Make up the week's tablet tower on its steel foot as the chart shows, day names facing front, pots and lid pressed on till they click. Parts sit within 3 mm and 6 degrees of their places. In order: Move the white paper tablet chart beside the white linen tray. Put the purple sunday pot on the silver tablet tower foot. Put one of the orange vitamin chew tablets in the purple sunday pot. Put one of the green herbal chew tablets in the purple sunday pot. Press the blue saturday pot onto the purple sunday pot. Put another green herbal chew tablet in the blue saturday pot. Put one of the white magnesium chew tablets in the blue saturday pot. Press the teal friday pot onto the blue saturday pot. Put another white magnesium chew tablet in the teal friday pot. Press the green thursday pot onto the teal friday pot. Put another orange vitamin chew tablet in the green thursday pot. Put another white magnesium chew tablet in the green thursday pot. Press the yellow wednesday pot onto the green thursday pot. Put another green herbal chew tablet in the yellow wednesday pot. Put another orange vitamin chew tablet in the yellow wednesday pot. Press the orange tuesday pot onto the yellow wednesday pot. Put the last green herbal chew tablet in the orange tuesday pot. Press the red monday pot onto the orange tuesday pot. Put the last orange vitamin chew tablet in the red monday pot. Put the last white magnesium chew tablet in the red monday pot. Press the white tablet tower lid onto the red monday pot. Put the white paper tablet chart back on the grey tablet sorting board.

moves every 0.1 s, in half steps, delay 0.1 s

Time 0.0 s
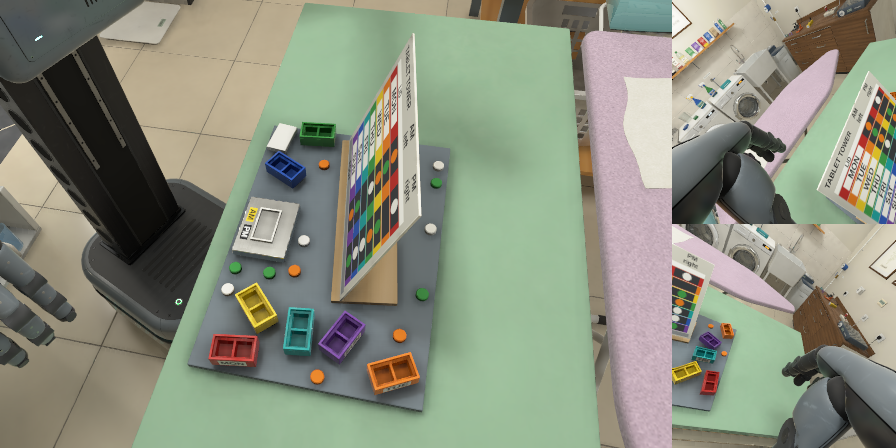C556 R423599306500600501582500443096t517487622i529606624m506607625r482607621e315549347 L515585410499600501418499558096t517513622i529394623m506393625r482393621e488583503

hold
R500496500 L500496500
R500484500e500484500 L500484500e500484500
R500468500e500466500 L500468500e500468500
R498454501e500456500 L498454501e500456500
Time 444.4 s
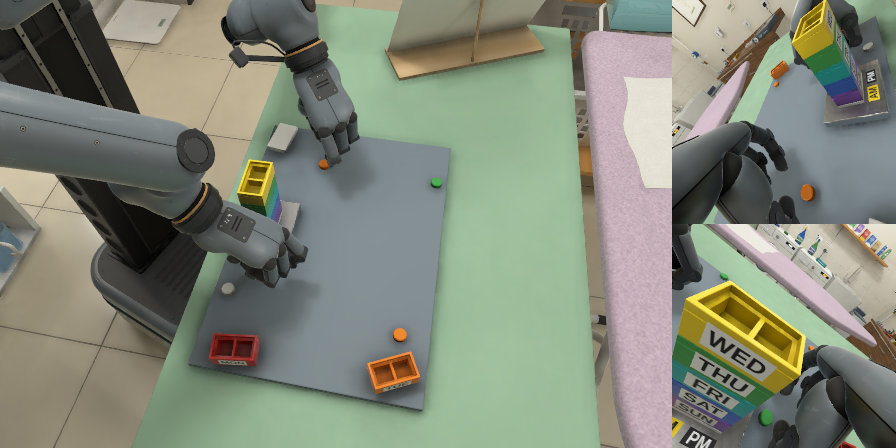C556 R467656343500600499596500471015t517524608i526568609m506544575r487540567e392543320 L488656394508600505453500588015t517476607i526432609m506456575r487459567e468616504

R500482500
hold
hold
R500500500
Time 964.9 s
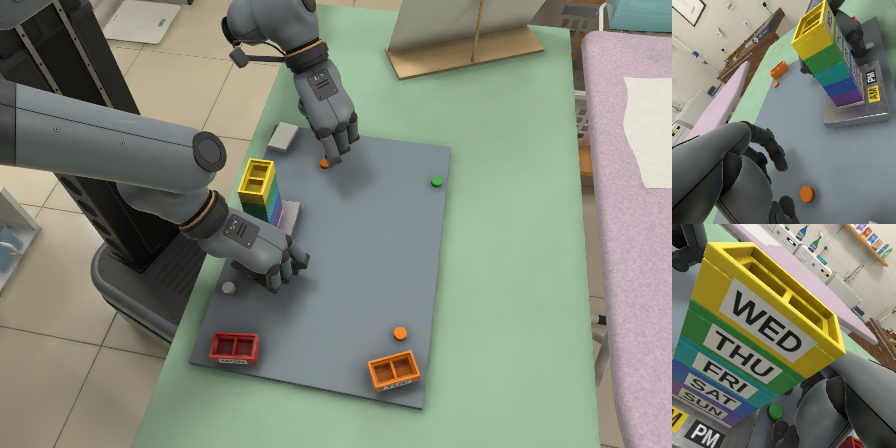C556 R467661343499600497596500471015t517524608i526568609m506544575r487540567e397544321 L489656394508600505453500588015t517476607i526432609m506456575r487459567e468616504

R501462502
R502482499
hold
hold
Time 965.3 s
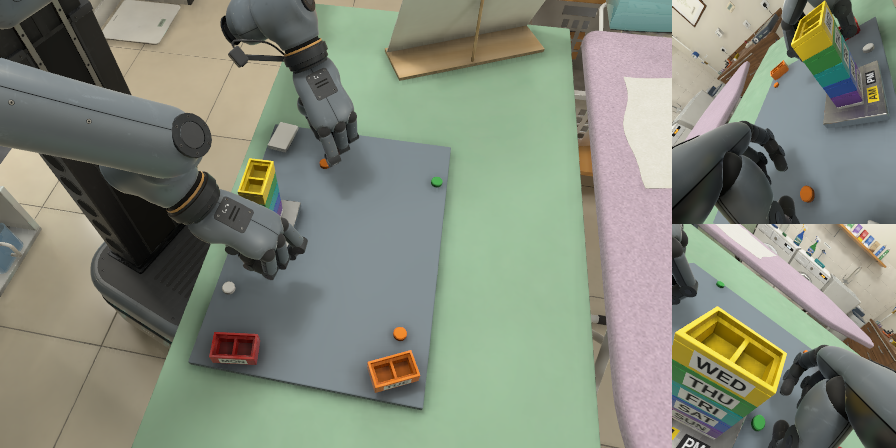C556 R467653343500600500596500471015t517524608i526568609m506544575r487540567e393537322 L488656394508600505453500588015t517476607i526432609m506456575r487459567e468616504

hold
R499516503496500500500e513508502
R499534503492500502500
R499550503490500503500
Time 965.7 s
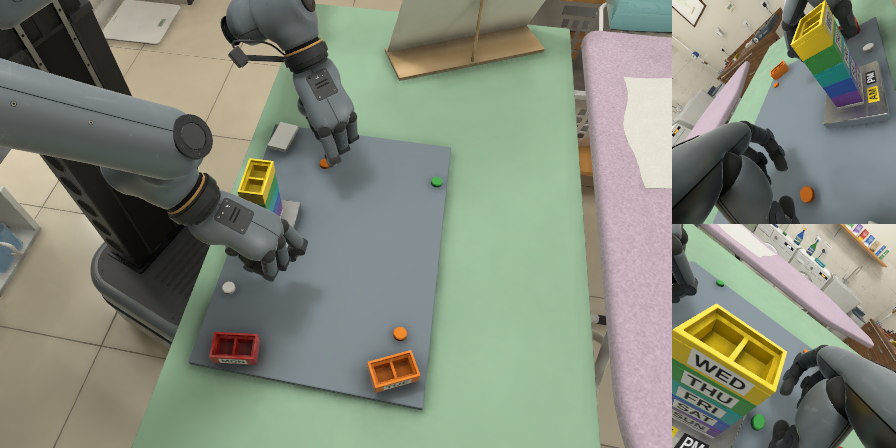C556 R467654343499600499596500471015t517524608i526568609m506544575r487540567e394538322 L488656394508600505453500588015t517476607i526432609m506456575r487459567e468616504

R501554502490500503500
R501544502492500502500
R498528501
R498518501497500499500
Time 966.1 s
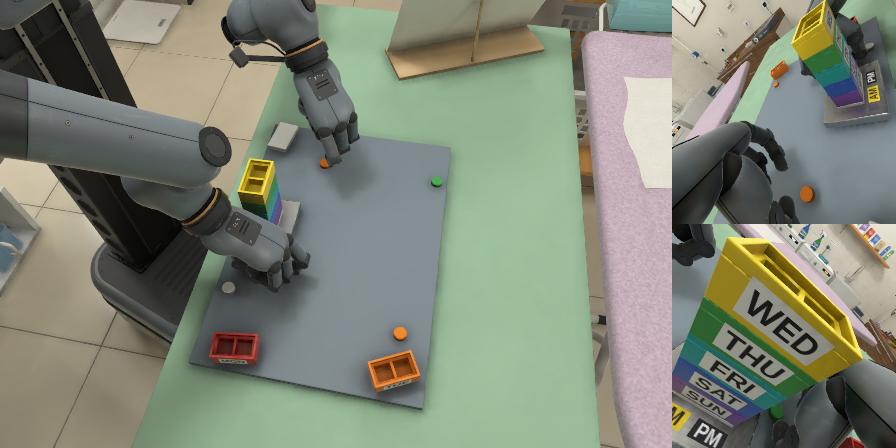C556 R467664343497600492596501471015t517524608i526568609m506544575r487540567e400546323 L489656394508600505453500588015t517476607i526432609m506456575r487459567e468616504

R498514501
R498510501
hold
hold
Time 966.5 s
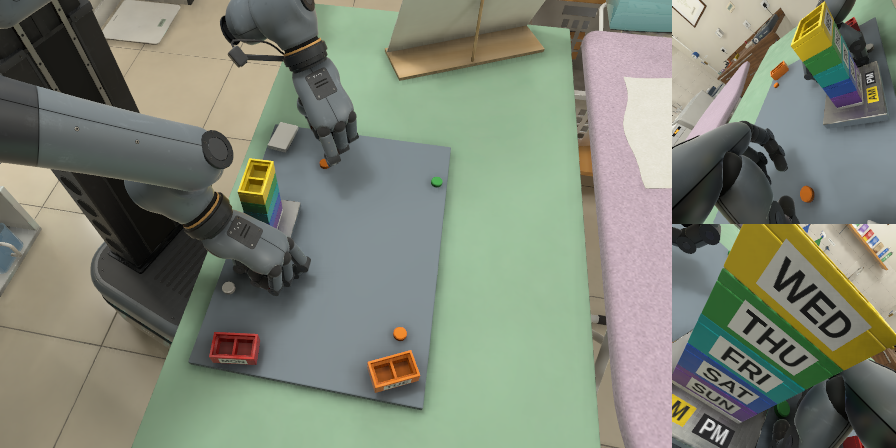C556 R467666343498600491596500471014t517525607i526568608m506544575r487540567e401548323 L488656394508600505453500588015t517476607i526432609m506456575r487459567e468616504

R497494499506500499500
R497476499511500498500
R501452497511500496500
R499436498510500497500
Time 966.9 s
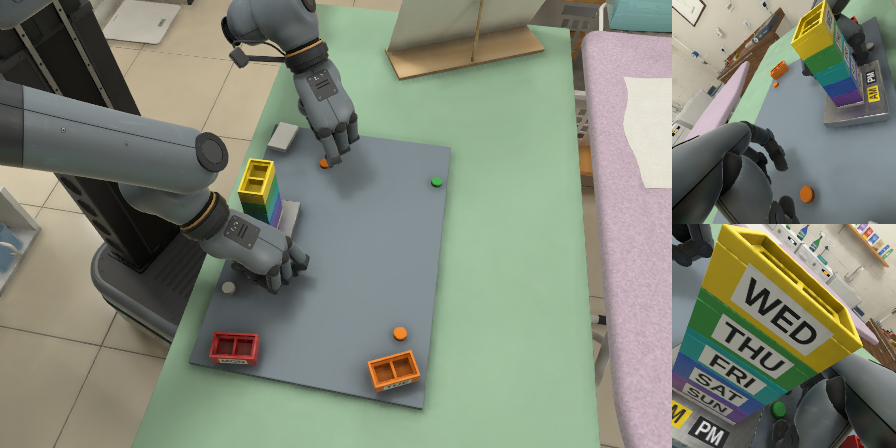C556 R467663343499600496596500471015t517524608i526569609m506544575r487540567e398546322 L488656394508600505453500588015t517476607i526432609m506456575r487459567e468616504

R498444501506500499500
R501462502
R500484500
hold
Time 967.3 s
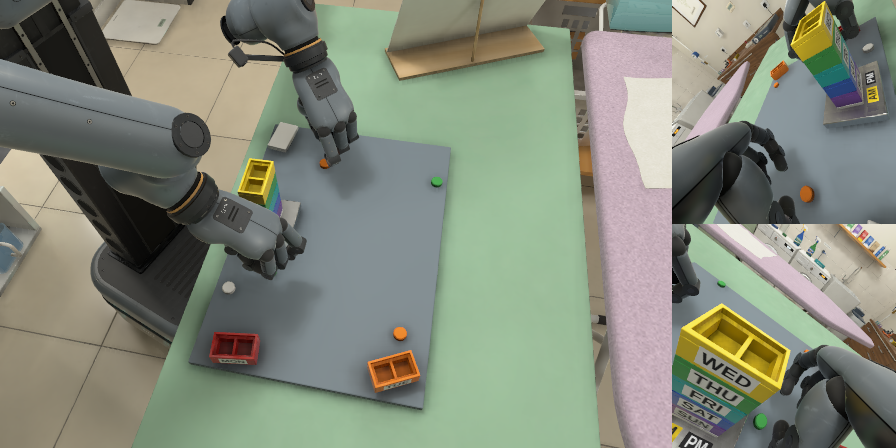C556 R467653343500600500596500471015t517524608i526569609m506544575r487540567e393538322 L488656394508600505453500588015t517476607i526432609m506456575r487459567e468616504

hold
hold
R501516502496500500500e516508504
R503534501492500502500
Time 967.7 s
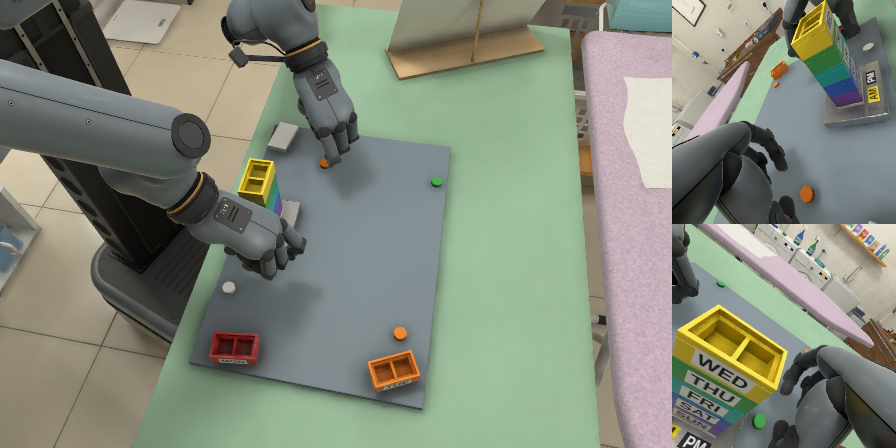C556 R467653343500600499596500471015t517524608i526569609m506544575r487540567e393537322 L488656394508600505453500588015t517476607i526432609m506456575r487459567e468616504

R503548501490500503500
R501552502490500503500
R498544501492500502500
R500528500496500500500
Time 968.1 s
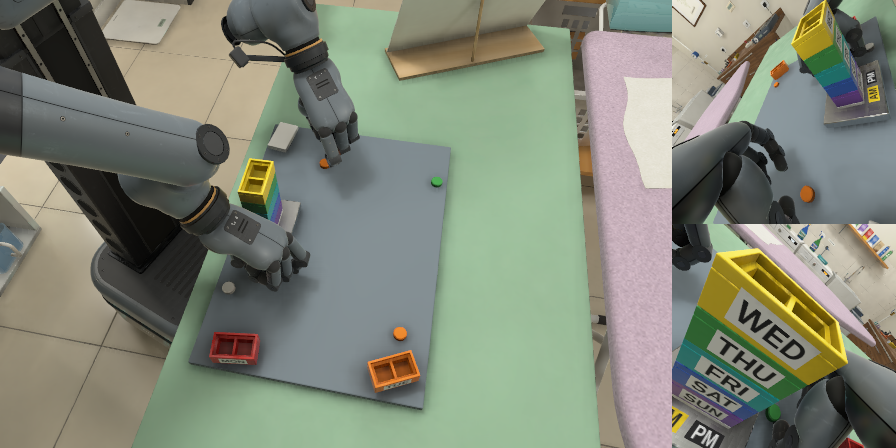C556 R467664343497600493596501471015t517524608i526569609m506544575r487540567e399544323 L489656394508600505453500588015t517476607i526432609m506456575r487459567e468616504

R500518500497500499500
R498514501
R498510501
hold
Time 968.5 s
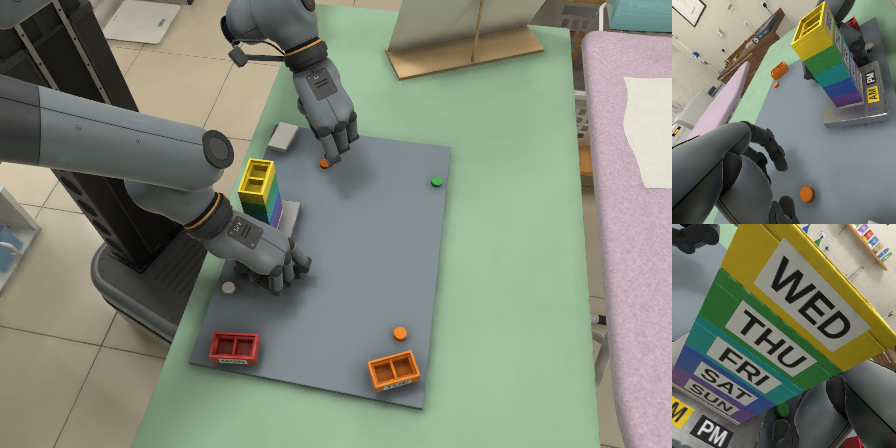C556 R467666343498600491596499471015t517525607i526568609m506544575r487540567e401547323 L488656394508600505453500588015t517476607i526432609m506456575r487459567e468616504

hold
R497494499504500500500
R497476499511500498500
R501450497512500497500
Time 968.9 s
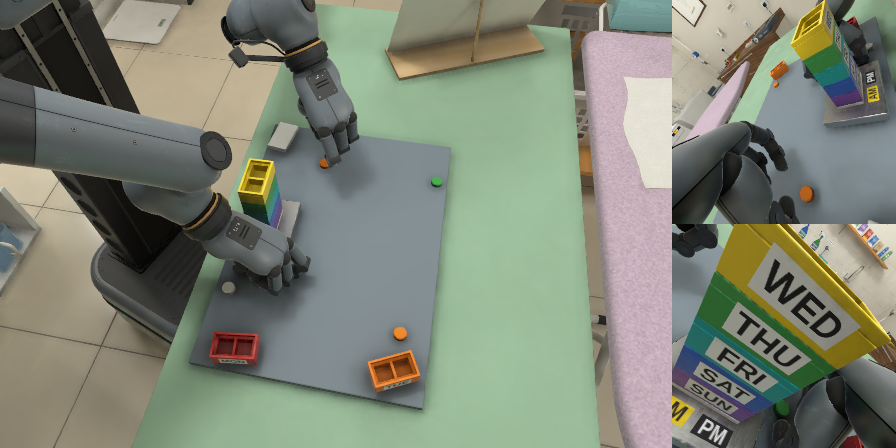C556 R467665343498600493596500471015t517524608i526568609m506544575r487540567e400547322 L488656394508600505453500588015t517476607i526432609m506456575r487459567e468616504

R499436498511500498500
R498446501506500499500
R499464503
R502482499
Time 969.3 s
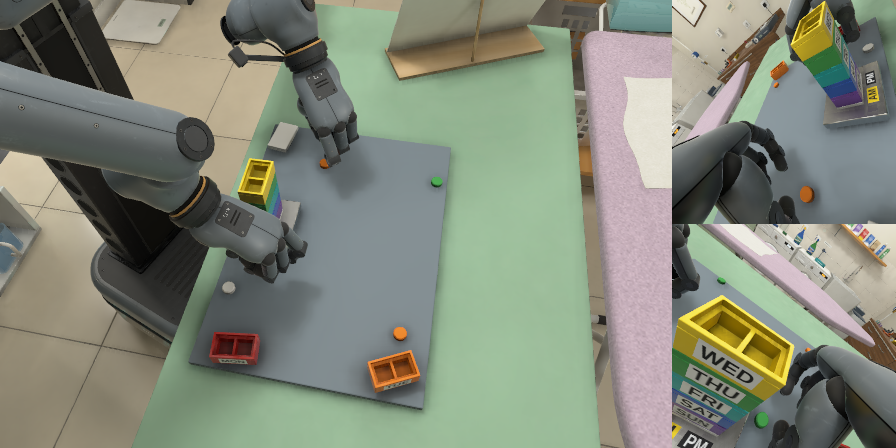C556 R467654343500600500596500470015t517524608i526569609m506544575r487540567e394539322 L488656394508600505453500588015t517476607i526432609m506456575r487459567e468616504

R502494499
hold
hold
R498516501496500500500
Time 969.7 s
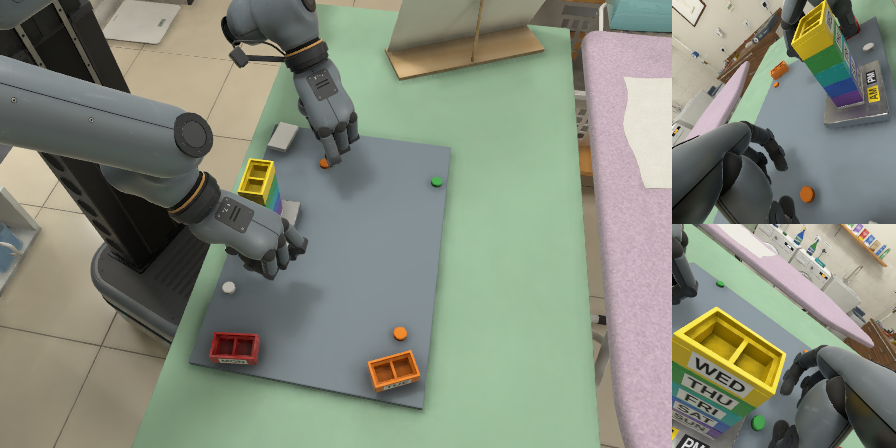C556 R467653343499600500596501471015t517524608i526569609m506544575r487540567e394537322 L488656394508600505453500588015t517476607i526432609m506456575r487459567e468616504

R499536503492500502500
R499550503492500502500
R501554502492500502500
R500544500491500501500
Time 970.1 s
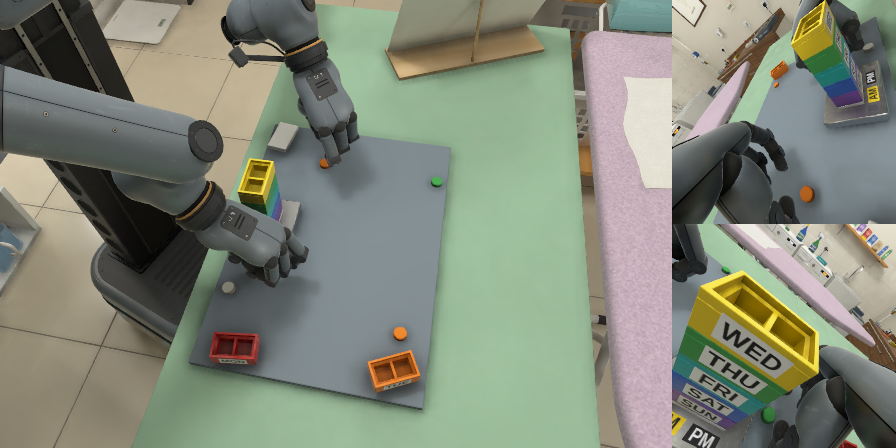C556 R467661343498600495596501471015t517524608i526569609m506544575r487540567e397542322 L488656394508600505453500588015t517476607i526432609m506456575r487459567e468616504

R498530501
R498518501
R500514500
hold
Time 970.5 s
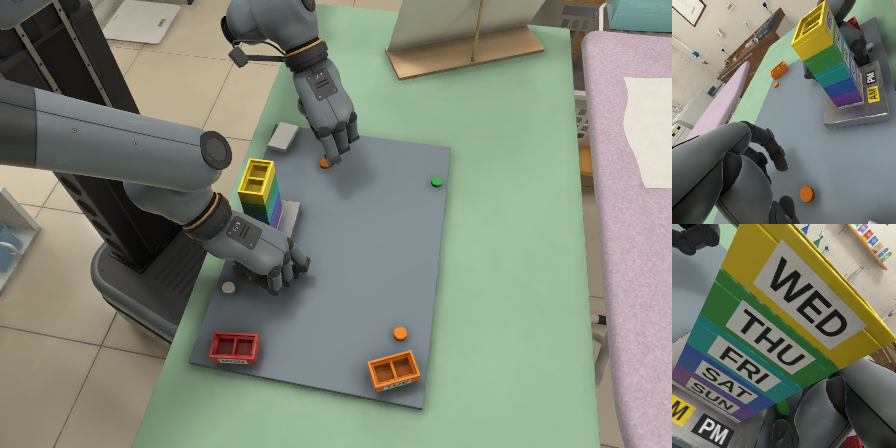C556 R467666343498600491596499471015t517525608i526568609m506544575r487540567e400548322 L488656394508600505453500588015t517476607i526432609m506456575r487459567e468616504

R498510501
R498510501499500503500
hold
hold
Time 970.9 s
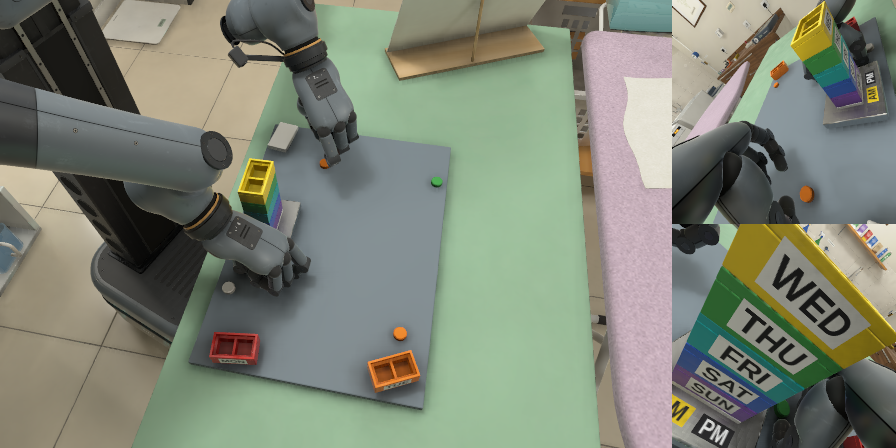C556 R467667343498600491596500471014t517525607i526568608m506544575r487540567e400548322 L488656394508600505453500588015t517476607i526432609m506456575r487459567e468616504

R497494499506500499500
R497476499511500498500
R499452498512500497500
R500436500510500497500
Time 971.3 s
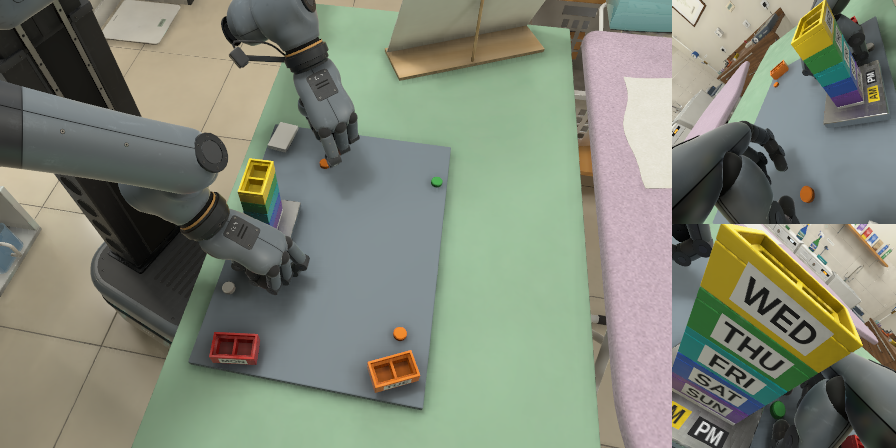C556 R467663343499600496596500470015t517524608i526568609m506544575r487540567e398546322 L489656394508600505453500588015t517476607i526432609m506456575r487459567e468616504

R500444500506500499500
R500462500
R500482500
hold
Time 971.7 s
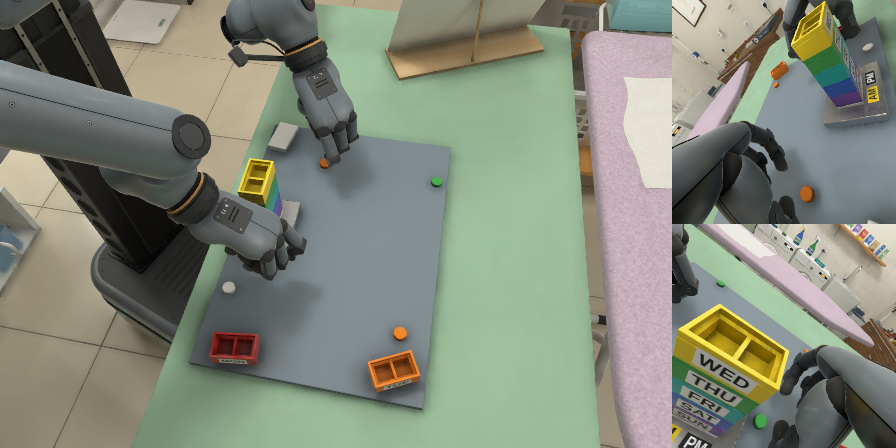C556 R467653343500600500595500470015t517524608i526568609m506544575r487540567e393538322 L488656394508600505453500588015t517476607i526432609m506456575r487459567e468616504

hold
hold
R501516502496500500500
R501534502492500502500
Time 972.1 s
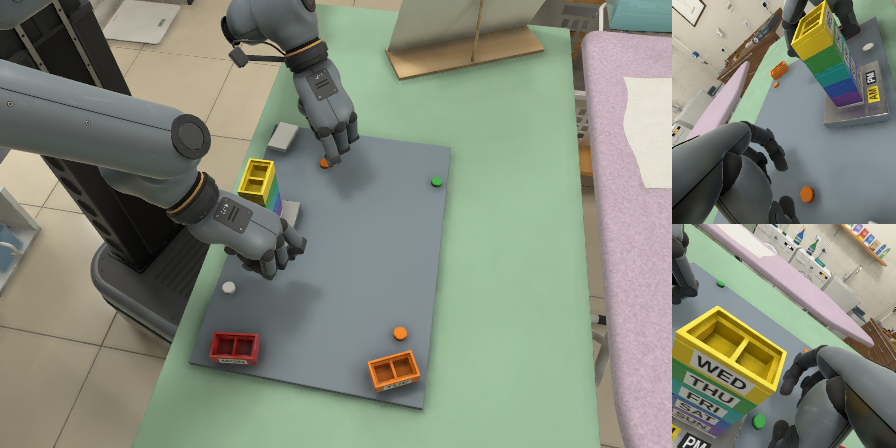C556 R467653343499600500595500470015t517524608i526568609m506544575r487540567e393537322 L488656394508600505453500588015t517476607i526432609m506456575r487459567e468616504

R500550500490500503500
R501554502489500502500
R501544502491500501500
R500530500494500501500
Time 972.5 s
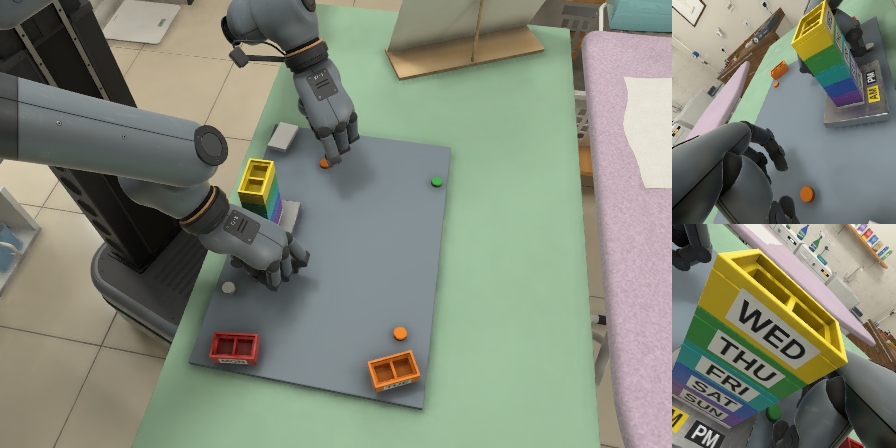C556 R467664343497600493596500470015t517524608i526568609m506544575r487540567e398545322 L489656394508600505453500588015t517476607i526432609m506456575r487459567e468616504

R500518500
R498512501
R498510501
hold
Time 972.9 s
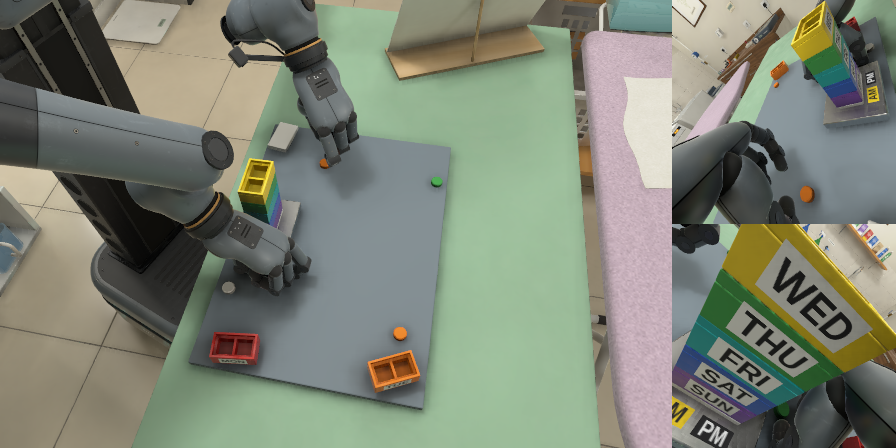C556 R467666343498600491596500470014t517525607i526568609m506544575r487540567e400548322 L488656394508600505453500588015t517476607i526432609m506456575r487459567e468616504

hold
R497494499506500499500
R497476499511500498500
R499452498512500497500
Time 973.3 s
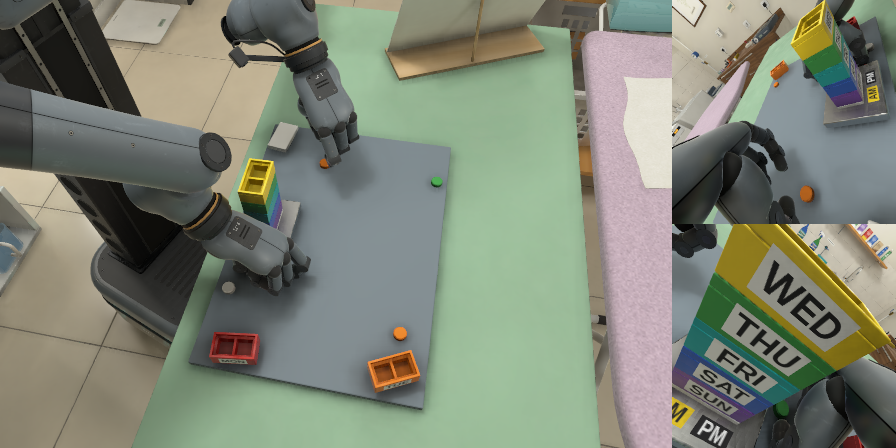C556 R467665343498600494595500470015t517524608i526568609m506544575r487540567e399548322 L488656394508600505453500588015t517476607i526432609m506456575r487459567e468616504

R497438499511500498500e475448501
R498444501506500499500e481452504
R501462502
R502482499
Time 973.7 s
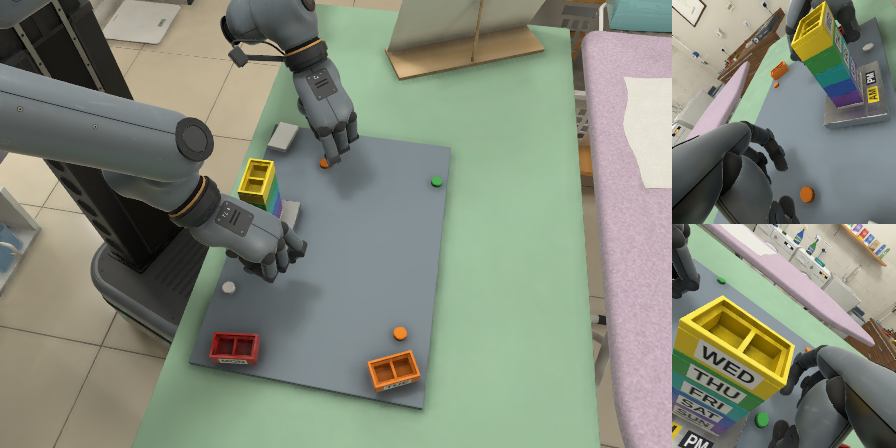C556 R467654343500600500595500470015t517524608i526568609m506544575r487540567e394539321 L488656394508600505453500588015t517476607i526432609m506456575r487459567e468616504

hold
hold
hold
R499516503496500500500
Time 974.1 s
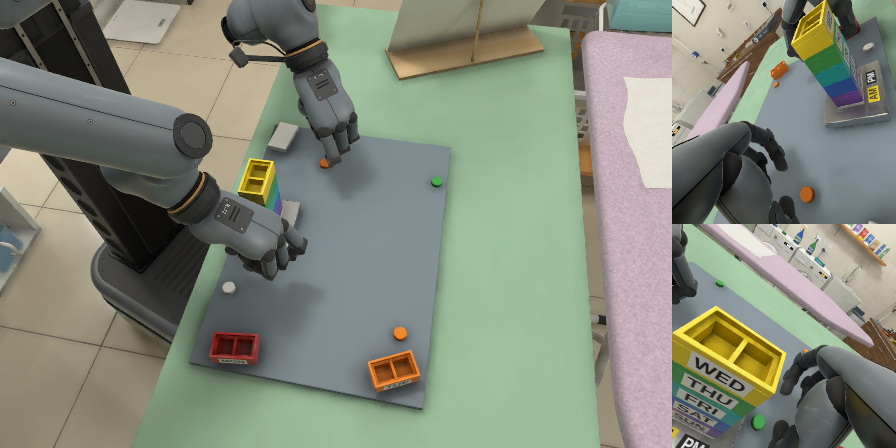C556 R467653343499600500595501470015t517524608i526568609m506544575r487540567e393537322 L488656394508600505453500588015t517476607i526432609m506456575r487459567e468616504

R499534503492500502500
R499550503492500502500
R501554502491500501500
R500544500491500501500
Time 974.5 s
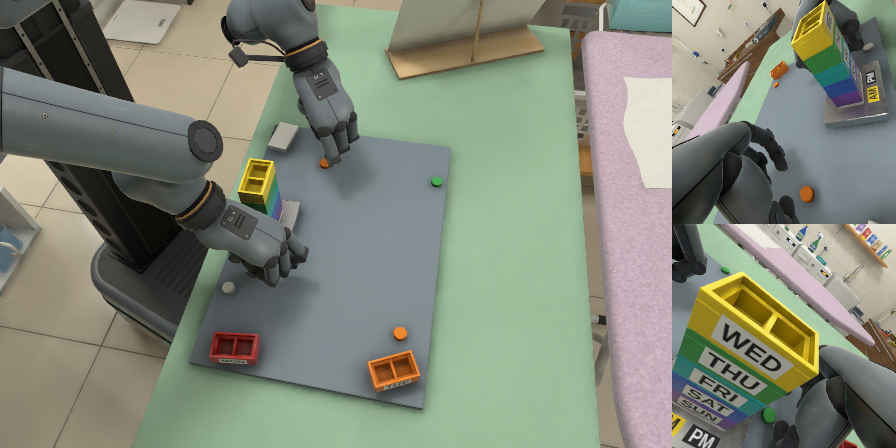C556 R467661343498600495595500470015t517524608i526568609m506544575r487540567e397542322 L488656394508600505453500588015t517476607i526432609m506456575r487459567e468616504

R498530501
R499520503498500501500
R500514500
R498510501
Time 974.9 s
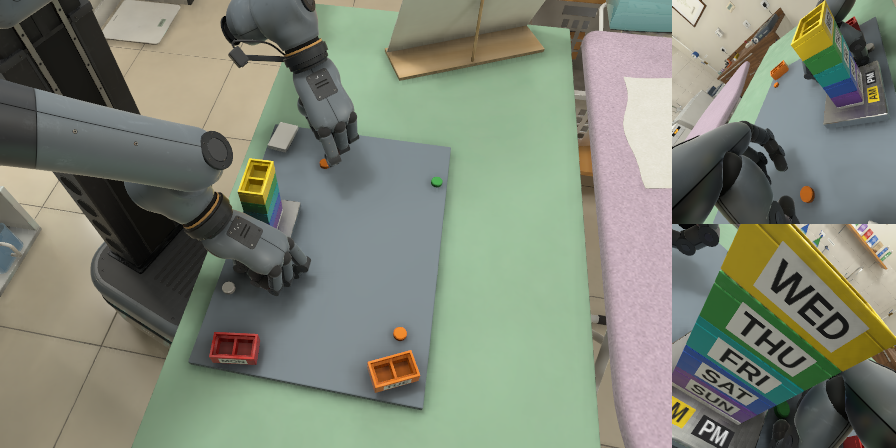C556 R467666343498600491595500470014t517525608i526568609m506544575r487540567e400548322 L488656394508600505453500588015t517476607i526432609m506456575r487459567e468616504

hold
hold
R497494499504500500500
R497476499511500498500
R499452498511500496500
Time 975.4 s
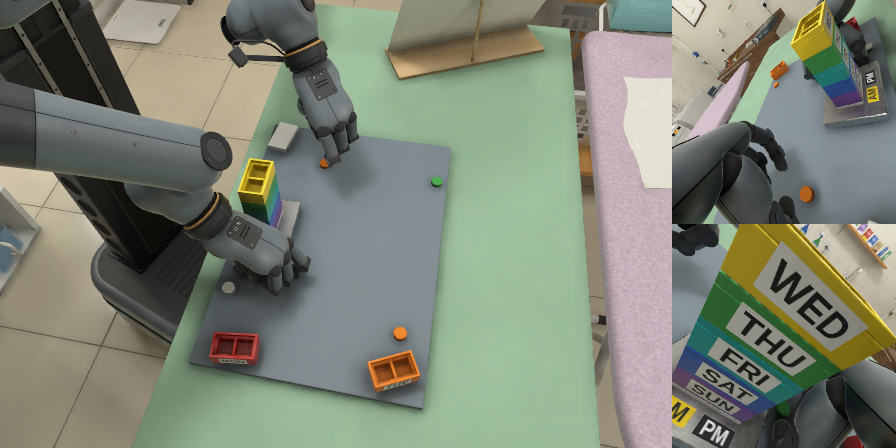C556 R467666343498600493595500470015t517525608i526568609m506544575r487540567e399548322 L488656394508600505453500588015t517476607i526432609m506456575r487459567e468616504

R499438498510500497500
R500444500e485452506
R500462500
R501482502
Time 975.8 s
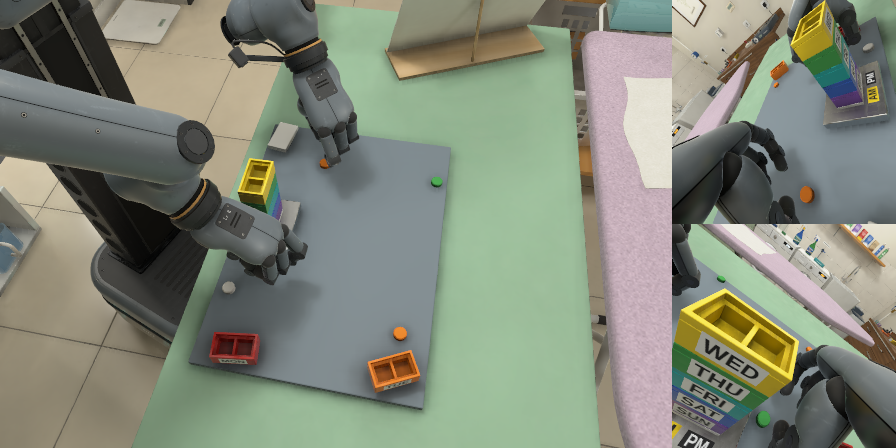C556 R467655343500600499595500470015t517524608i526568609m506544575r487540567e394539321 L488656394508600505453500588015t517476607i526432609m506456575r487459567e468616504

hold
hold
hold
R500516500498500501500
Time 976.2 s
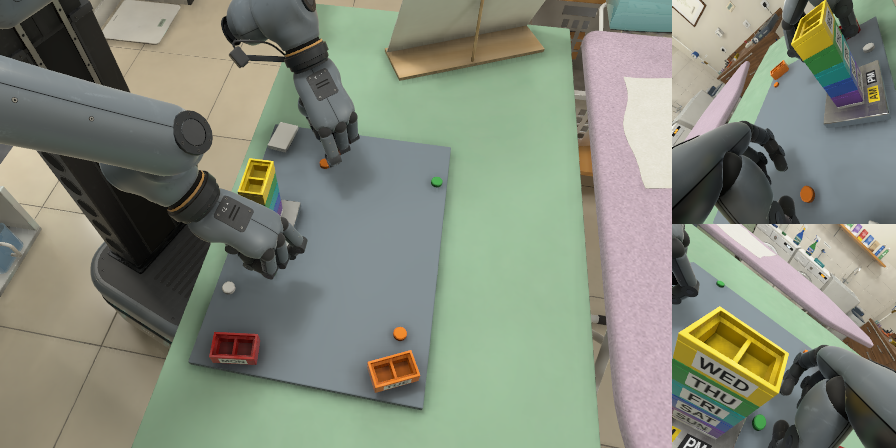C556 R467653343500600499595500470015t517524608i526568609m506544575r487540567e393537322 L488656394508600505453500588015t517476607i526432609m506456575r487459567e468616504

R500534500492500502500
R500550500490500503500
R500554500492500502500
R501544502494500501500
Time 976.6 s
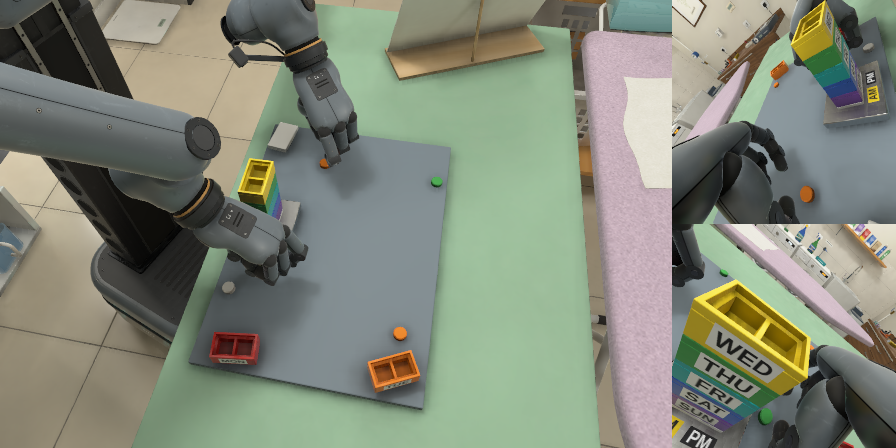C556 R467659343498600495595501470015t517524608i526568609m506544575r487540567e397542322 L488656394508600505453500588015t517476607i526432609m506456575r487459567e468616504

R498528501494500501500
R498518501
R499514503
hold
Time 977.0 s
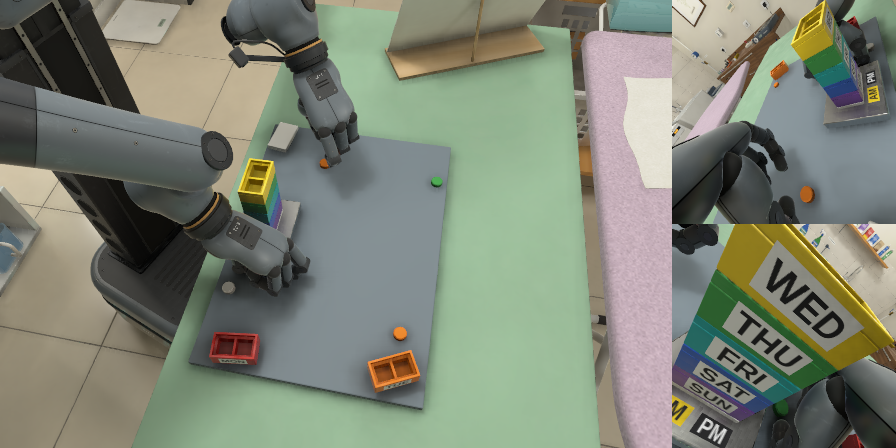C556 R467666343497600491595500470015t517524608i526568609m506544575r487540567e400548322 L488656394508600505453500588015t517476607i526432609m506456575r487459567e468616504

hold
hold
R497494499506498499500
R497476499511498498500
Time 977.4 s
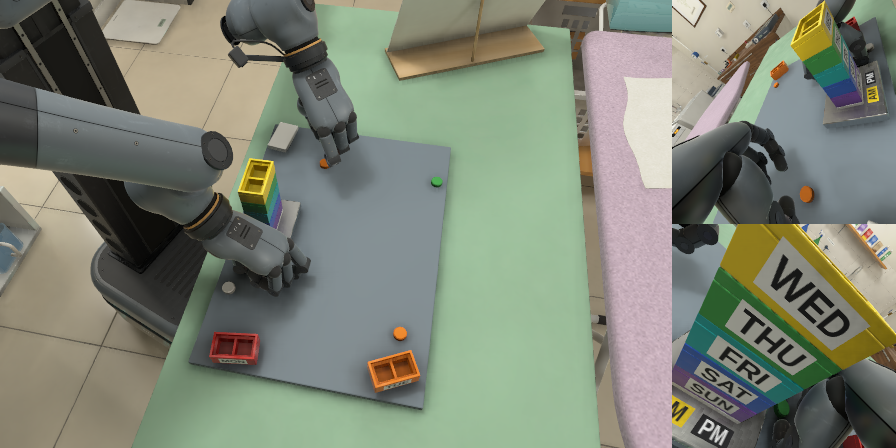C556 R467666343498600492595500470014t517525607i526568609m506544575r487540567e400548322 L488656394508600505453500588015t517476607i526432609m506456575r487459567e468616504

R499452498511500496500
R499436498510500497500
R500446500506500499500
R501464502
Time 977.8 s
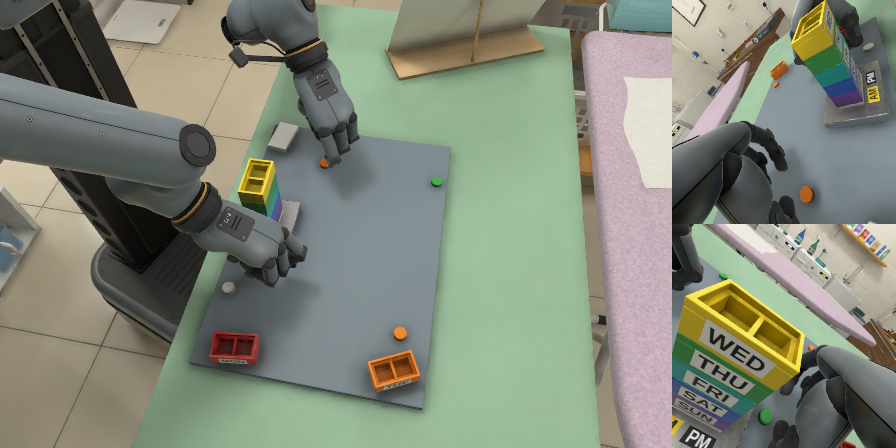C556 R467656343500600499596500471015t517524608i526568609m506544575r487540567e394541321 L488656394508600505453500588015t517476607i526432609m506456575r487459567e468616504

R500482500
hold
hold
R500500500
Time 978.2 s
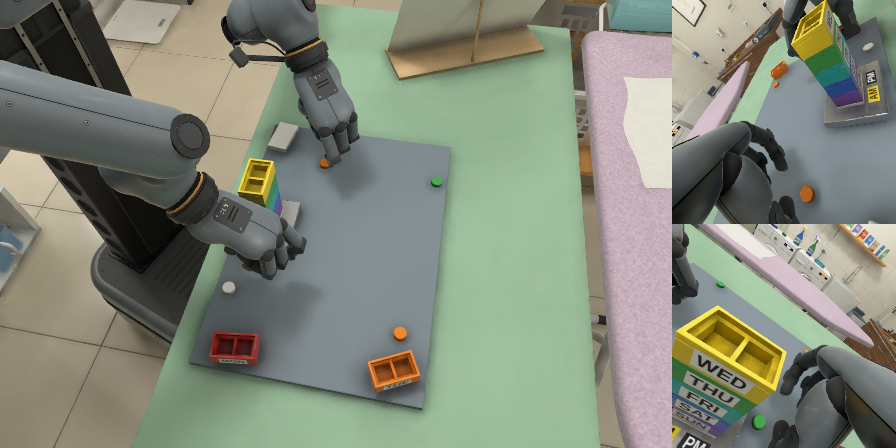C556 R467653343500600500596500471015t517524608i526568609m506544575r487540567e392537321 L488656394508600505453500588015t517476607i526432609m506456575r487459567e468616504

R501502502
R501516502497500502500
R501534502492500502500e525522504
R501548502489500502500e530534503
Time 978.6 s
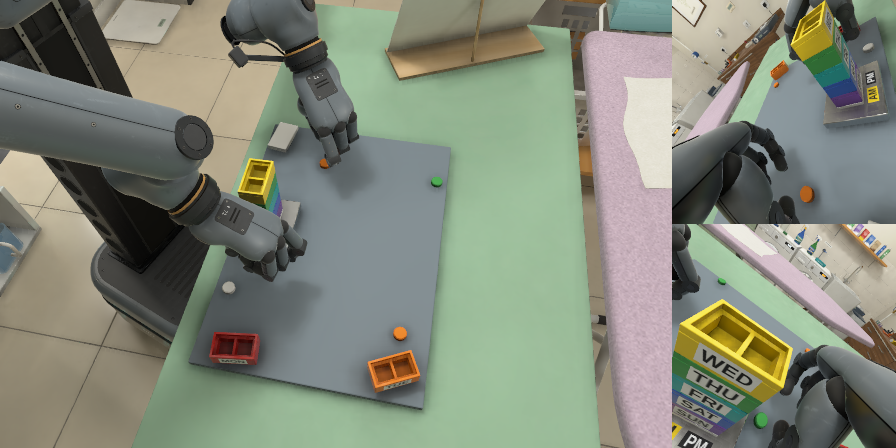C556 R467655343499600498596501471015t517524608i526568609m506544575r487540567e394538322 L488656394508600505453500588015t517476607i526432609m506456575r487459567e468616504

R501554502490500503500
R501544502492500502500
R498528501
R499518498497500499500
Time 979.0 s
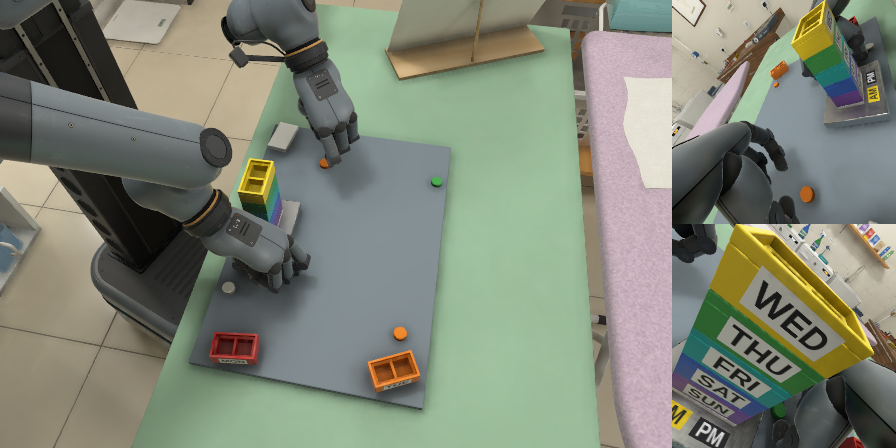C556 R467665343497600492596500471015t517524608i526568609m506544575r487540567e400546322 L488656394508600505453500588015t517476607i526432609m506456575r487459567e468616504

R500514500
R498510501
hold
hold
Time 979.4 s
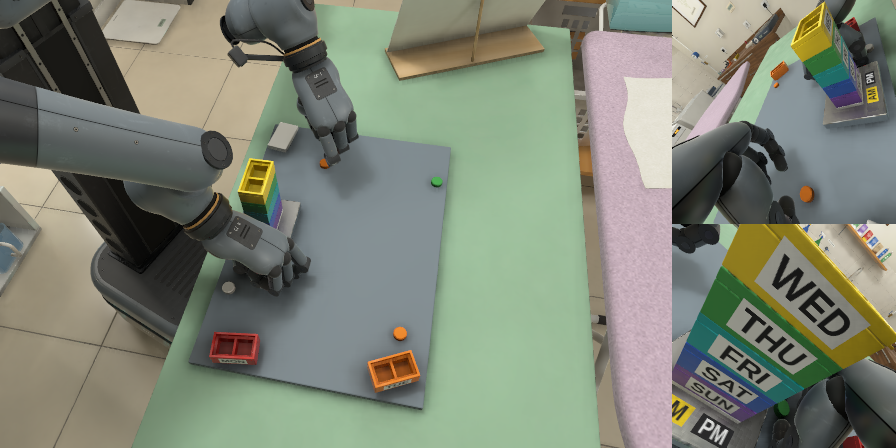C556 R467666343498600491596499471014t517525607i526568608m506544575r487540567e401548322 L488656394509600505453500588015t517476607i526432609m506456575r487459567e468616504

R498494501504500500500
R497476499511500498500
R501452497512500497500
R501436497511500498500
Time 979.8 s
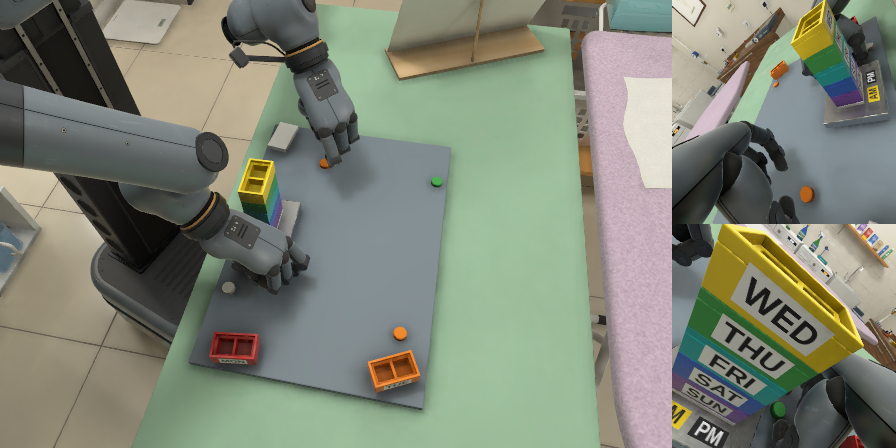C556 R467663343499600496596500471015t517524608i526568609m506544575r487540567e398546322 L489656394508600505453500588015t517476607i526432609m506456575r487459567e468616504

R498446501506500499500
R499464503
R500482500
hold
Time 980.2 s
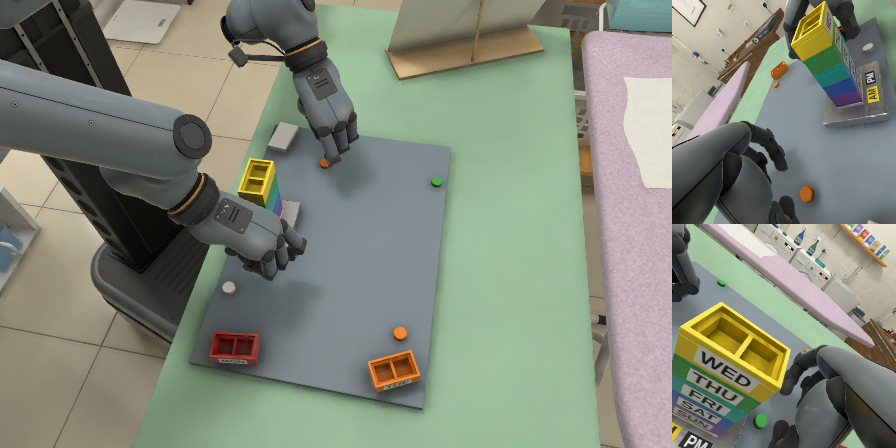C556 R467653343500600500596500471015t517524608i526568609m506544575r487540567e393538322 L488656394508600505453500588015t517476607i526432609m506456575r487459567e468616504

hold
hold
R501516502497500502500
R501534502492500502500
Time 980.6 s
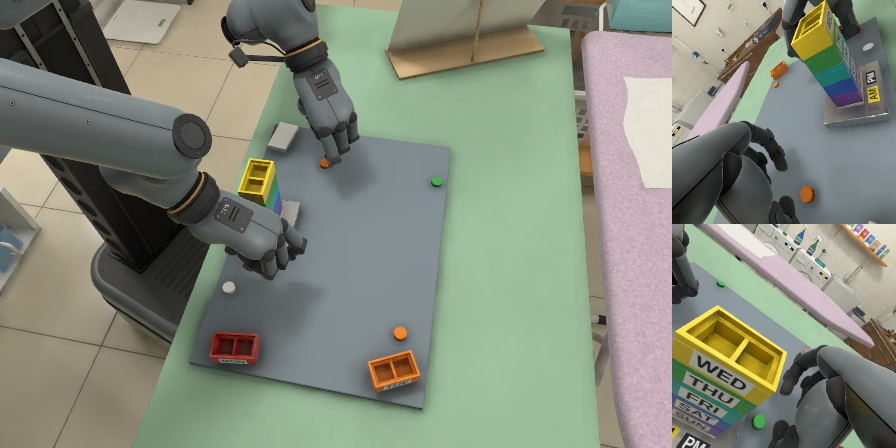C556 R467653343499600499596501471015t517524608i526568609m506544575r487540567e393537322 L488656394508600505453500588015t517476607i526432609m506456575r487459567e468616504

R501550502489500502500
R500554500489500502500e530540503
R499544503492500502500e526530505
R499530503e515524503
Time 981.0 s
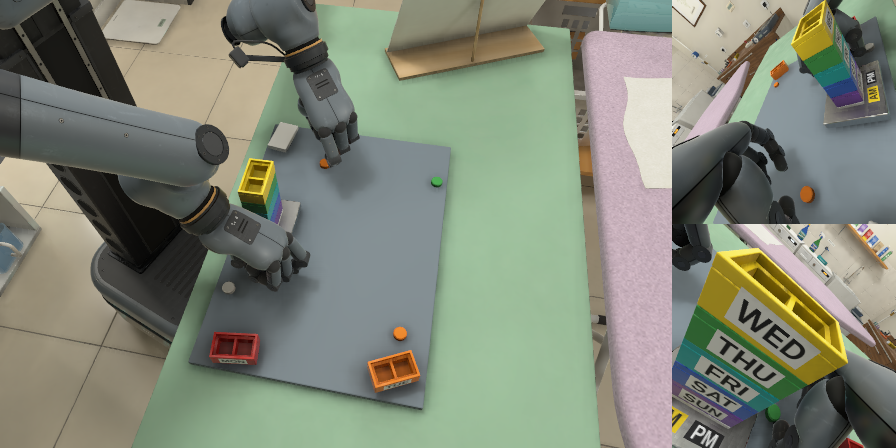C556 R467664343497600493596500471015t517524608i526568609m506544575r487540567e399544322 L488656394508600505453500588015t517476607i526432609m506456575r487459567e468616504

R500518500e511516503
R497514499e505510501
R497510499e503508501
Re499508498
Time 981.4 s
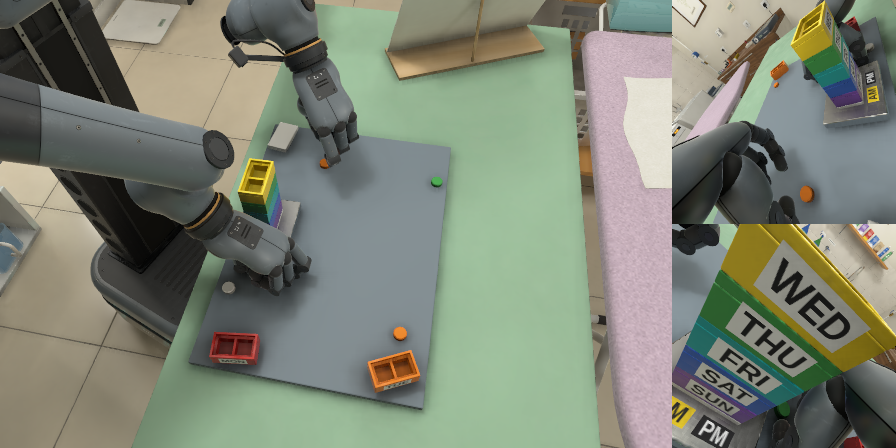C556 R467666343498600491596500471015t517525607i526568608m506544575r487540567e401547323 L488656395508600505453500588015t517476607i526432609m506456575r487459567e468616504

R497510499498500501500
hold
hold
R497494499507500500500
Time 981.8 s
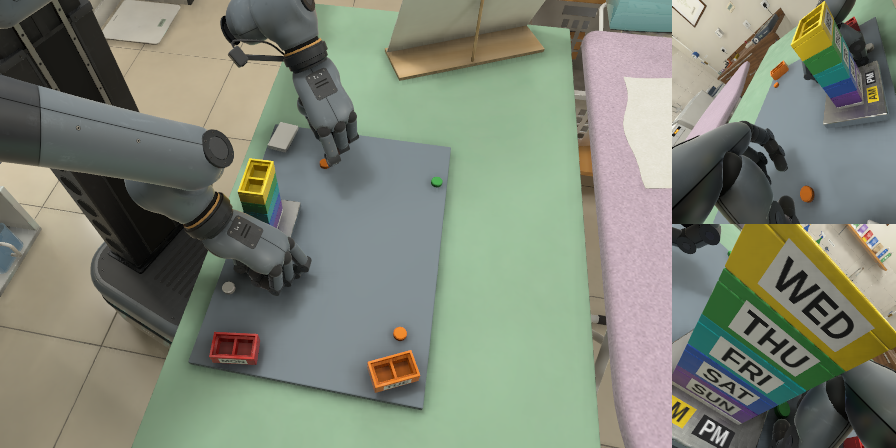C556 R467666343498600491596499471014t517525607i526568608m506544575r487540567e401548323 L488656394508600505453500588015t517476607i526432609m506456575r487459567e468616504

R498476497512500497500
R501452497512500497500
R497438499511500498500
R500444500
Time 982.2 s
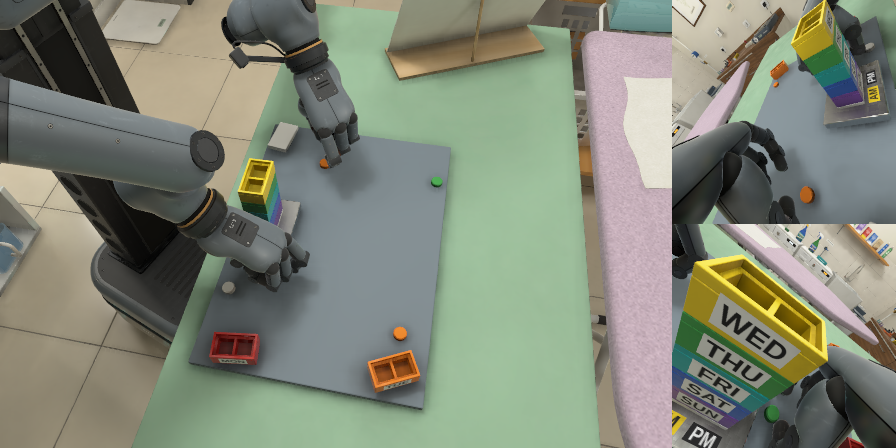C556 R467660343499600499596501470015t517524608i526569609m506544575r487540567e397544322 L488656394508600505453500588015t517476607i526432609m506456575r487459567e468616504

R501462502
R500482500
hold
hold
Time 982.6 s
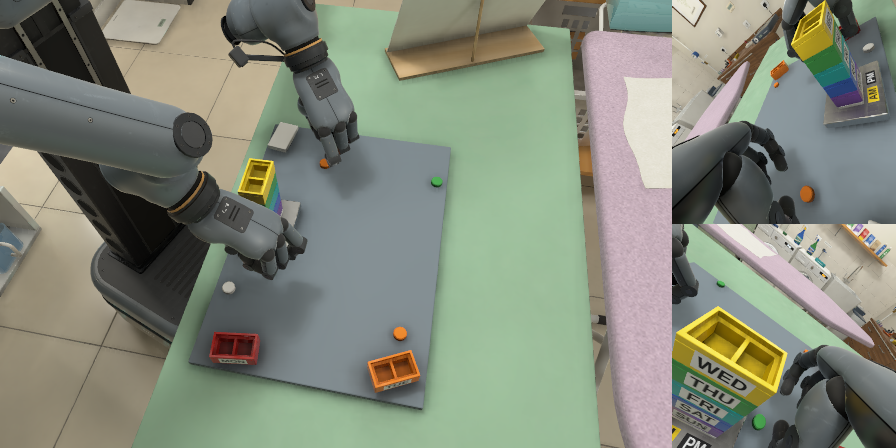C556 R467653343499600500596501471015t517524608i526569609m506544575r487540567e393537322 L488656394508600505453500588015t517476607i526432609m506456575r487459567e468616504

R500500500
R501502502
R501516502496500500500
R501534502491500501500
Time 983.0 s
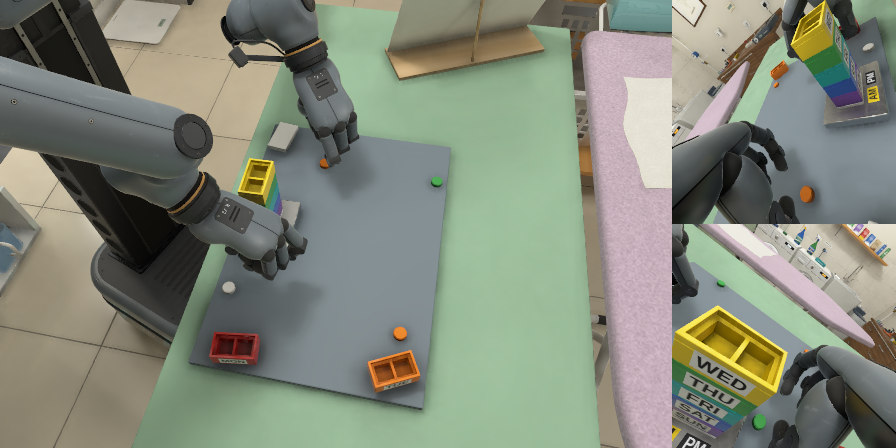C556 R467653343499600500596501470015t517524608i526569609m506544575r487540567e394537322 L488656394508600505453500588015t517476607i526432609m506456575r487459567e468616504

R501548502489500502500
R500554500490500503500e534538506
R500544500494500501500
R499530503496500500500
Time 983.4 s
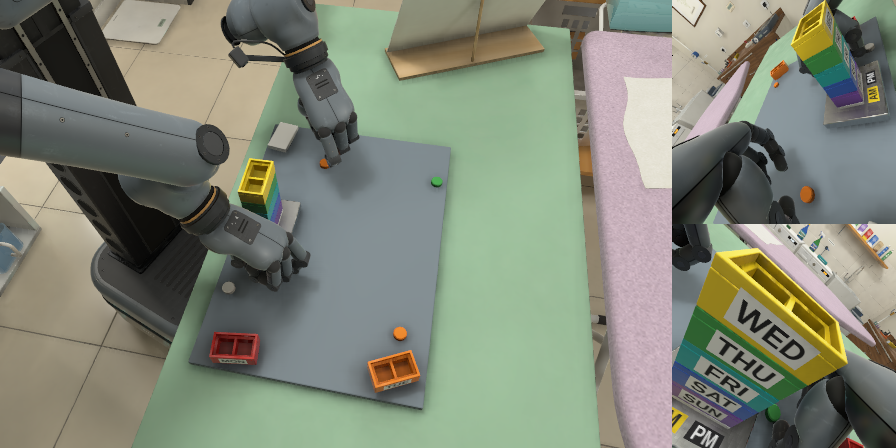C556 R467664343497600493596501471015t517524608i526569609m506544575r487540567e399544322 L488656394508600505453500588015t517476607i526432609m506456575r487459567e468616504

R498518501
R498514501
hold
hold
